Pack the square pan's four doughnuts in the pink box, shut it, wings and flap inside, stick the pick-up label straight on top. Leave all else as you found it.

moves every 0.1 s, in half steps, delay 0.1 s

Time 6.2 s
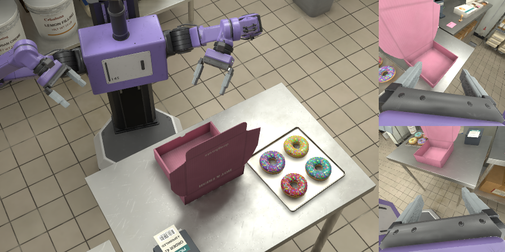C555 R398833522570563466456499410094e303855566 L513825521463555425411502546094e559847622

hold
B504500503
B514500511
B529501523
L505504492 B543501534
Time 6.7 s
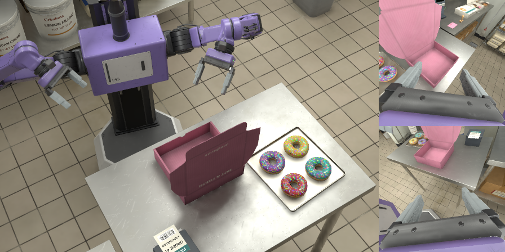C555 R400833519570563467458499409094e304855562 L515824520464555424410502544094e559847622

R507504490 B554502541
B561502545
L502500500 B563503548
L502500502 B562503547
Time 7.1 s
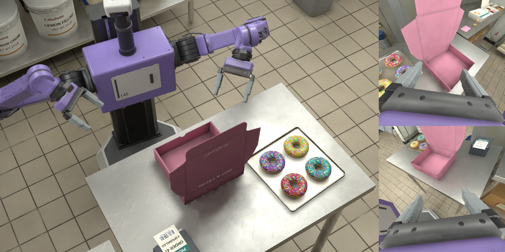C555 R420833495574563476469499405094e318855529 L535825509474555421406502533094e565847617

B557502544
B549502536
B537501528
B523501518
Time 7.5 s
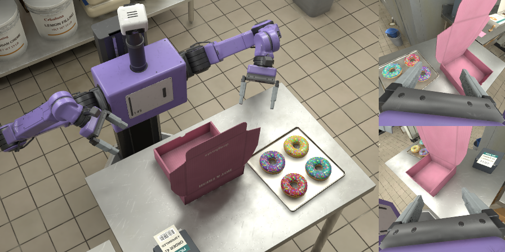C555 R444833473576563485481500402094e338855494 L556825501483556419402501521094e572847612

L494496506
R494496506
L494496504
hold
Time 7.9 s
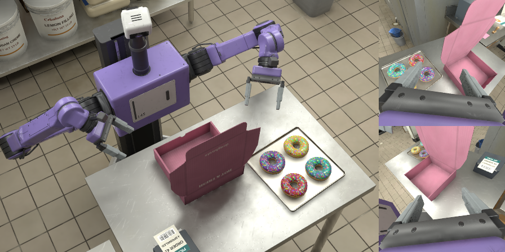C555 R447833471576563486483499401094e344855486 L558825501485555418402502519094e574847611

hold
hold
hold
hold
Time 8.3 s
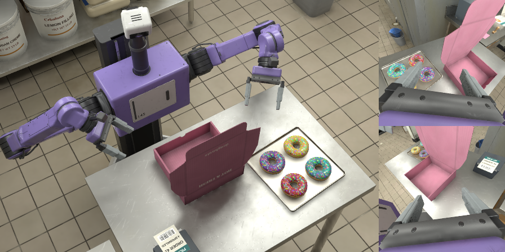C555 R447833470576563486483499401094e344855486 L558825501485555418402502519094e574847611

hold
hold
R500498500 L500498500
R500486500e500486500 L500486500e500486500
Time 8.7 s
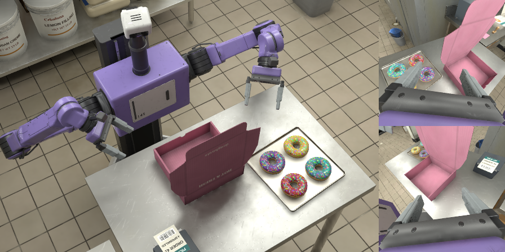C555 R447833470576563486483499401094e344855486 L558825501485555418402502519094e574847611

R500468500e500470500 L500468500e500470500
R500452500e502452498 L500450500e500454498
R500442502e502446498 L500442502e500446498
R500440502e502444498 L500440500e500444498
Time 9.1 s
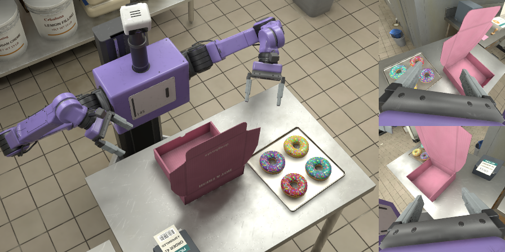C555 R447827470576563486483499401094e344850486 L558819501485555418402502519094e574842611

R500448500e500448500 L500450500e500448500
R500464500e496460504 L500466500e500458504
L500484500
hold
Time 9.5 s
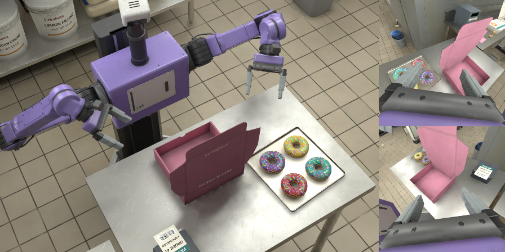C555 R447818471576563486483499401094e344841486 L558811501485555418402502519094e574833611

hold
hold
hold
hold
L522522500502498500500
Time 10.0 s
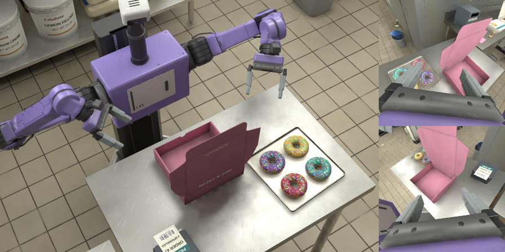C555 R447818471576563486483499401094e344840486 L558810501485555418402502519094e574832611

L546548497504494500500
L571574495508492501500
L581586492510490501500
L579598486510490501500
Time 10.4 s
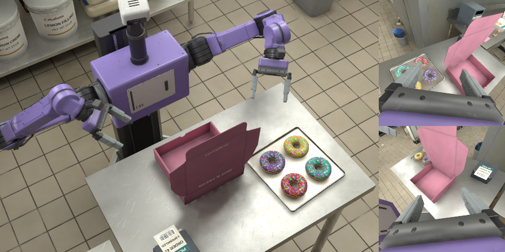C555 R447818471576563486483499401094e344840486 L565817500487557419401501517094e575835613

L568604475510488499500
L545608461510488499500
L520608445512486499500
L493604433512488499500
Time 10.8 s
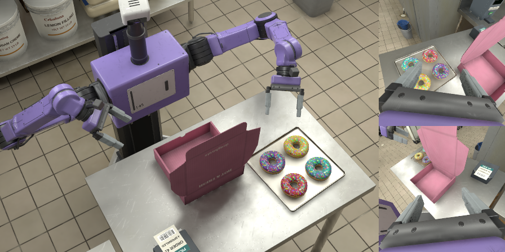C555 R447818471576563486483499401094e344840486 L577835496492562422401500510094e575839614

L475598426510488499500
L465596425508490499500
L465596433508490501500
R500500500 L475590454
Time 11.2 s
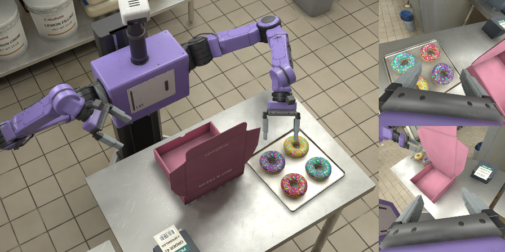C555 R447818471576563486483499401094e344840486 L575854484498567426400500503094e577837606

L486578475
L495550492
hold
L500504502
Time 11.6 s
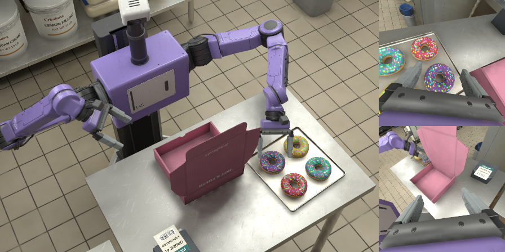C555 R447818471576563486483499401094e344840486 L572869477500569428400500500094e578838601

hold
L500500500
L500504500
L500524498
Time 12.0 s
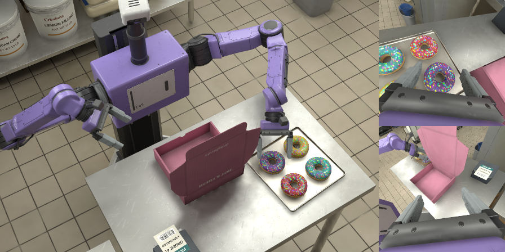C555 R447818470576563486483499401094e344840486 L572869478500569428400500500094e578838601

L498546500
L498560500
L500558500
L500540500
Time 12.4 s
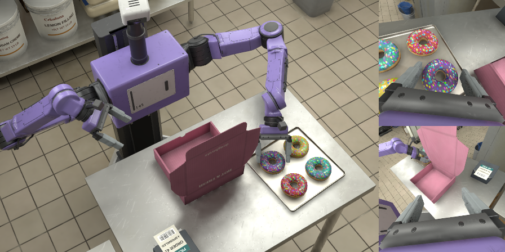C555 R447818470576563486483499401094e344840486 L571877477500569428400500500094e578840601

hold
hold
hold
L500500500502500498481
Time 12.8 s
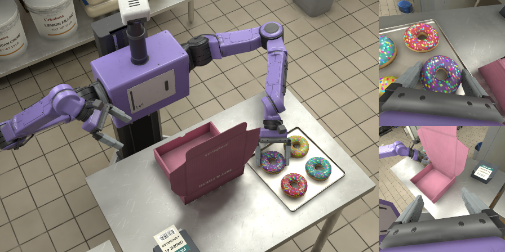C555 R447818471576563486483499401094e344840486 L571881477500569428400500500094e578841601

hold
hold
hold
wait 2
L500470500
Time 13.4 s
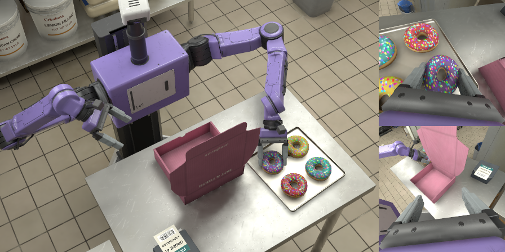C555 R447818471576563486483499401094e344840486 L571881477500570428400501500075e578840600

L498440502
L485412515498498500500
L470410532498496500500
L448422552498492500500
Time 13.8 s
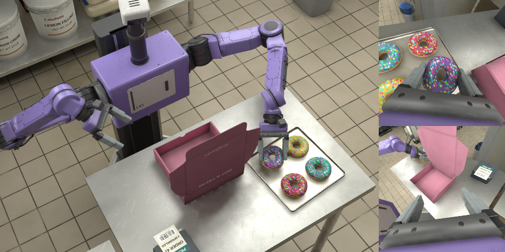C555 R447818470576563486483499401094e344840486 L570870479501569428400500499075e578838601

L431440563500490500500
L416458558500484500500
L405468541498480500500e498490504
L397476509498472500500
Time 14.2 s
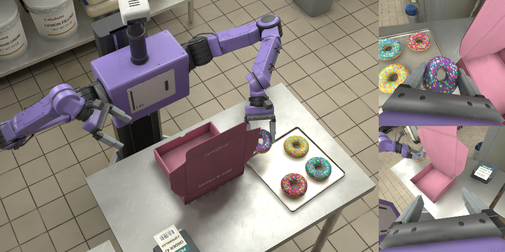C555 R447818471576563486483499401094e344840486 L558859489506569428400501492075e576837608

L395484480498466500500
L399492453496462500500
L404496439496462500500
L407498433496462500500
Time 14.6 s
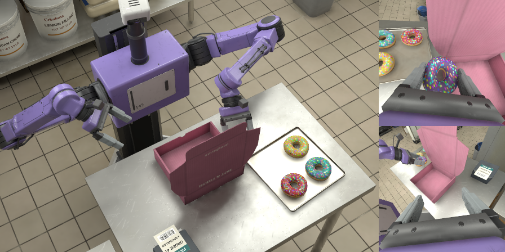C555 R447818471576563486483499401094e344840486 L540857485522567429404501471075e576828596

L412500435496462500500
L428510447496470500500
L447520462496478500500
L471520480
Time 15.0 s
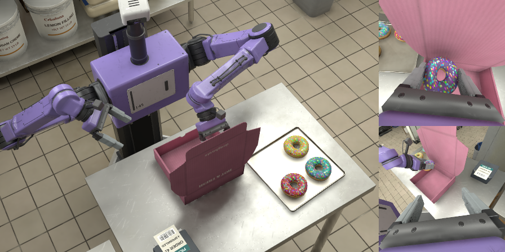C555 R447818470576563486483499401094e344840486 L525858474537566435413500451075e565814571

L488510493
hold
hold
L500500500500500500500
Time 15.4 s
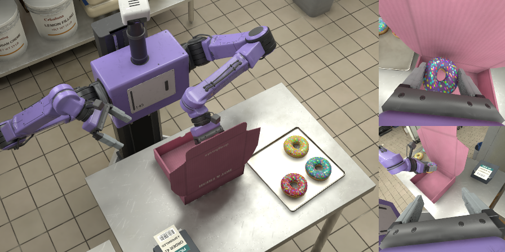C555 R447818471576563486483499401094e344840486 L523860472539565435414500448075e561812565

L500504500
L500530500
L500558502
L500578502
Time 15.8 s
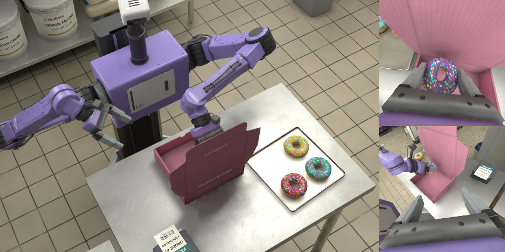C555 R447818471576563486483499401094e344840486 L522864472539565435415500448075e562813564

L500582502
L500574502500498500500
L500560502
L500536502
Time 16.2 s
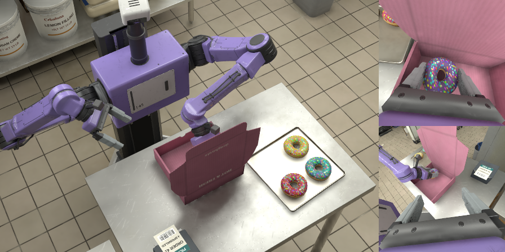C555 R447818470576563486483499401094e344840486 L522876472540565436415500448075e562817561

L500516500500500500519
L500504500
hold
hold
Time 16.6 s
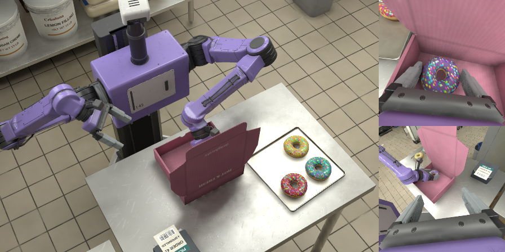C555 R447818470576563486483499401094e344840486 L522880472540565436415500448094e562819559

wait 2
L500468500
L502434500
L504398502
L511388509
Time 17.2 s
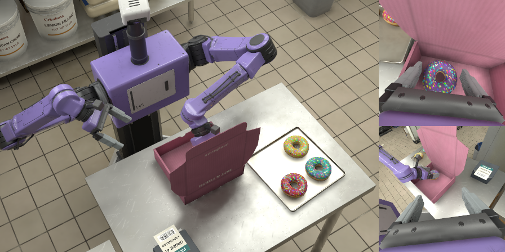C555 R447818470576563486483499401094e344840486 L523873472540565436415500447094e562817560

L538404529502498500500
L567432549502496502500
L591466567502494502500
L601488574502494502500
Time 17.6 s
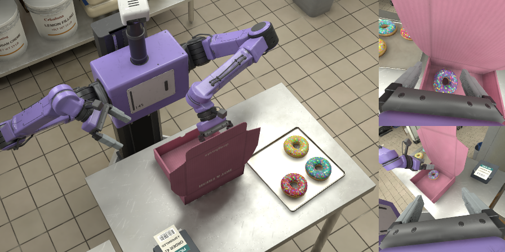C555 R447818470576563486483499401094e344840486 L530857478540566436416500446094e565813571

L607502572
L609504566504494500500
L616508555504494500500
L621510543504494500500
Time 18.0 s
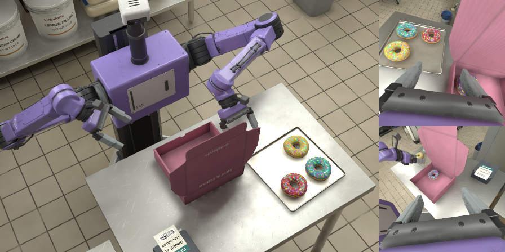C555 R447818471576563486483499401094e344840486 L549856491541567439417500444094e573821592

L626512529502494500500
L627512515502494500500
L628512505502494500500
L628514499502494500500
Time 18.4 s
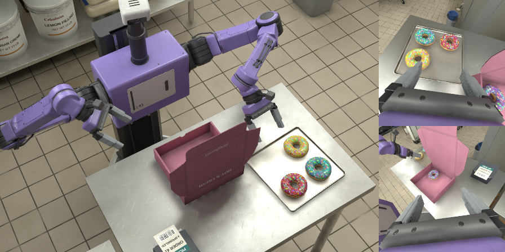C555 R447818471576563486483499401094e344840486 L572858496543568441419500441094e575831606

L627518497502494500500
L619528497502494502500
L585544496
L548556498
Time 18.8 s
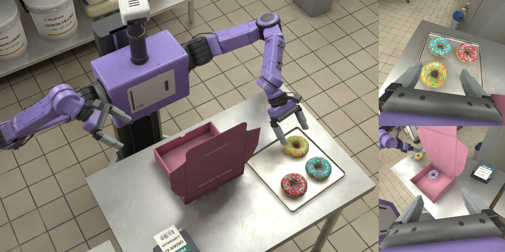C555 R447818471576563486483499401094e344840486 L594862495544570443421500439094e576836609

L516546499
hold
L498504500
hold
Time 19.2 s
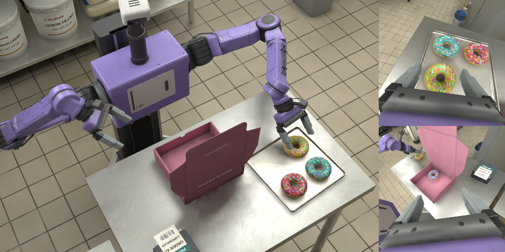C555 R447818471576563486483499401094e344840486 L598869495544570443421500438094e576839610

hold
L498524498500500498500
L496546496
L496564498
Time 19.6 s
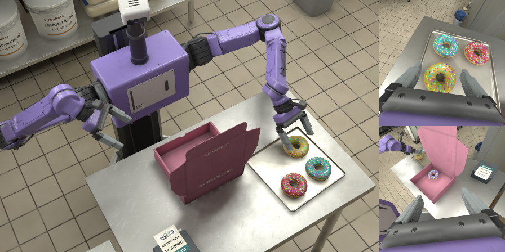C555 R447818471576563486483499401094e344840486 L597871495544569443421500439094e576839610

L498560498
L498540500
hold
hold
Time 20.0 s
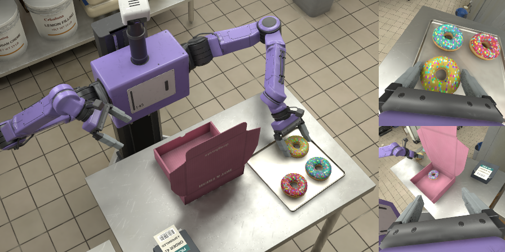C555 R447818471576563486483499401094e344840486 L597881494545569443421500438094e577841609

L500500500
L500500500500500500481
hold
hold
hold
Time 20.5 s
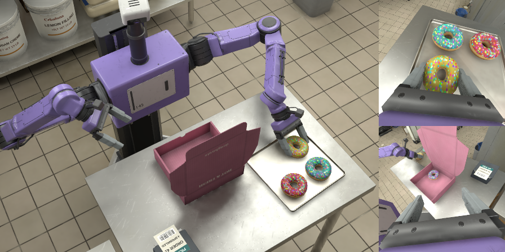C555 R447818471576563486483499401094e344840486 L597881494545569443421500438076e577841609

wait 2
L500468500
L496436500
L472410502498504498500
L442412504500510498500
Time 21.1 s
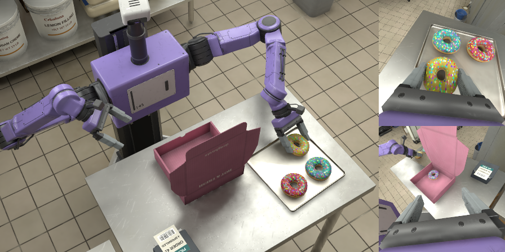C555 R447818470576563486483499401094e344840486 L596874494545569443421500439075e577840609

L408428503500518496500
L387452504500522496500
L375468503500524494500
L373474503498524494500e499488490
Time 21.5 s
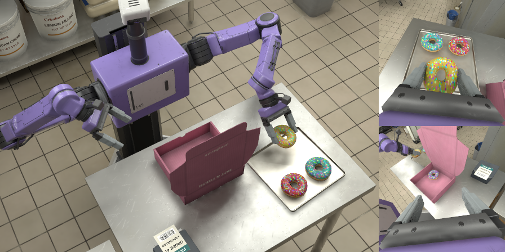C555 R447818471576563486483499401094e344840486 L580862495540568439415502447075e576837610

L372476495498526496500
L371480485500528496500
L372484469500530494500
L375488455500530494500
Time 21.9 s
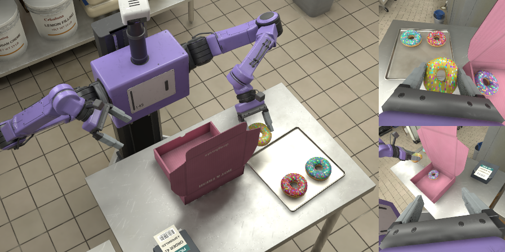C555 R447818471576563486483499401094e344840486 L557858494532567433408505461075e576833607

L380490443498530494500
L385494433500530496500
L389496428498530496500
L389496426498530496500
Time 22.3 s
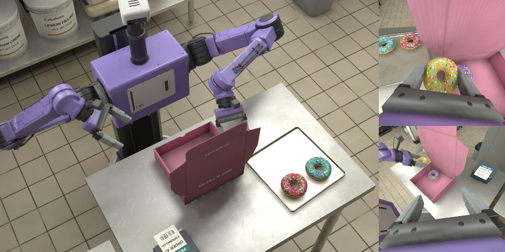C555 R447818471576563486483499401094e344840486 L536856483522566428403509479075e574823593

L389496426498532494500
L387496426498532494500
L389496424498532494500
L393498426498530496500
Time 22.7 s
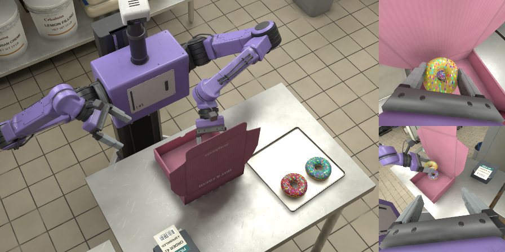C555 R447818471576563486483499401094e344840486 L516856470511565425401513497075e568816576

L410508439498524496500
L433518455498518498500
L464518475498510498500
L487510489
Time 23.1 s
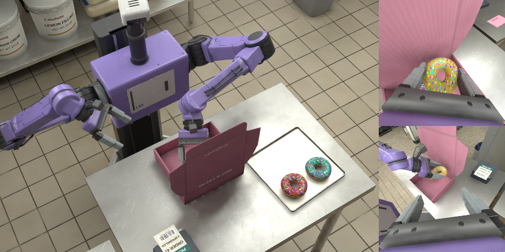C555 R447818470576563486483499401094e344840486 L501857460502564424402516511075e561814561

hold
hold
hold
L498530500500502502500
